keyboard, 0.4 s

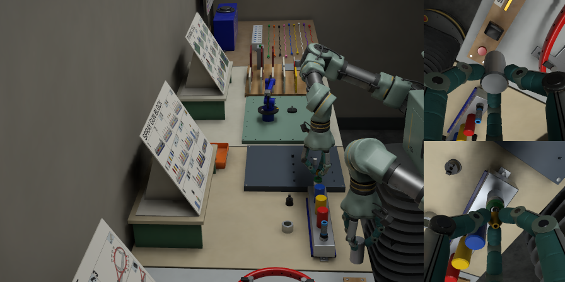R 297 929 1571, 0 100 0, 100 0 -9, 12, tips 0 -13 146, 13 7 147, -13 7 146. L 316 865 1116, 0 100 0, -58 0 -82, 26, tips 0 21 146, 18 -10 146, -18 -10 146. Base. Camera 1037, -2 46 89, 100 5 0

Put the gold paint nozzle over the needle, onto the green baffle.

R> f16 x12 L> x15
